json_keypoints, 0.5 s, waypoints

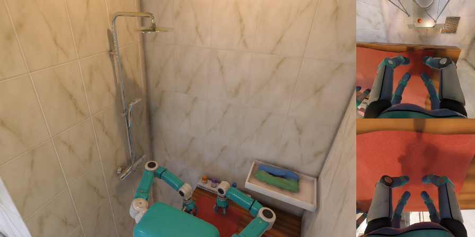R 430 -123 52, 0 -1 -100, -74 -68 0, 37, tips 0 -26 122, 26 0 122, 0 25 122, -25 0 122. L 313 48 36, 0 -22 -98, -70 70 -16, 39, tips 0 28 123, 25 0 122, 0 -24 122, -25 0 122. Base. Camera -615 -357 1357, 77 42 -49, 47 -88 0
{"right": {"points": [429.2, -122.6, 171.8, 450.9, -103.9, 51.8, 408.6, -142.7, 51.9], "thumb": [0.0, -26.2, 122.3], "index": [25.5, 0.0, 122.1], "middle": [0.0, 24.6, 122.2], "ring": [-25.5, 0.0, 122.0]}, "left": {"points": [312.5, 74.7, 153.3, 292.1, 68.7, 31.6, 333.2, 27.9, 40.9], "thumb": [0.0, 27.9, 122.8], "index": [24.7, 0.0, 122.2], "middle": [0.0, -24.2, 122.3], "ring": [-24.9, 0.0, 122.2]}, "base": [0.0, 0.0, 0.000]}

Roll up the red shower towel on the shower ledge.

{"right": {"points": [458.3, -48.9, 181.8, 481.7, -28.5, 61.6, 436.0, -73.1, 62.1], "thumb": [0.0, -28.0, 123.3], "index": [28.5, 0.0, 122.8], "middle": [0.0, 28.7, 123.0], "ring": [-28.4, 0.0, 122.8]}, "left": {"points": [309.0, 76.9, 162.3, 286.6, 77.6, 40.2, 331.1, 33.1, 48.3], "thumb": [0.0, 28.7, 123.2], "index": [29.0, 0.0, 122.9], "middle": [0.0, -28.4, 123.2], "ring": [-28.1, 0.0, 123.2]}}
